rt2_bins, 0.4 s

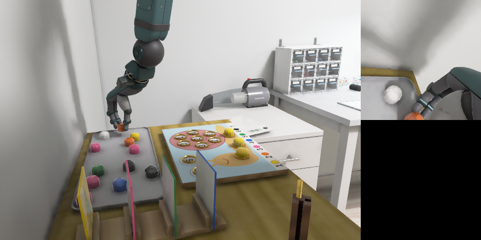R 551 -330 836, 2 -1 -100, 82 -58 2, 20, tips 16 29 124, 21 64 125, 4 63 126. Camera 323 413 1085, 7 -95 -30, -100 -7 -4

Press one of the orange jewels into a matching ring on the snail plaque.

0 74 144 148 128 127 118 243 128 130 127 128 126 127 129 127 127
